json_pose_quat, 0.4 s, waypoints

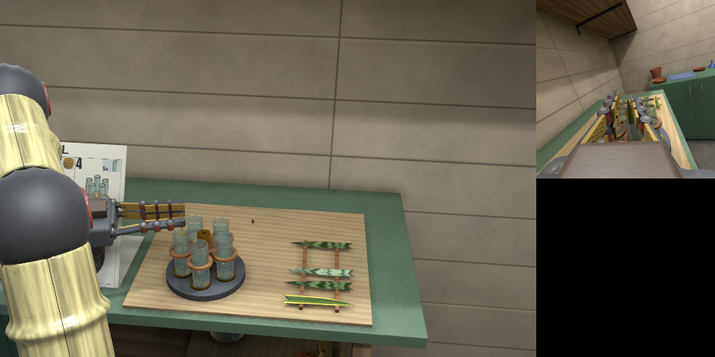R 534 -180 1027, -15 -99 1, -97 14 -22, 21. Camera -454 -66 1665, 83 -26 -49, -29 -96 1
{"arm": {"position": [0.534, -0.180, 1.027], "rotation": [0.484, 0.398, -0.581, 0.519], "gripper": 0.021}}

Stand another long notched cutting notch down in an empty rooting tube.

{"arm": {"position": [0.539, -0.137, 1.057], "rotation": [0.451, 0.413, -0.626, 0.484]}}
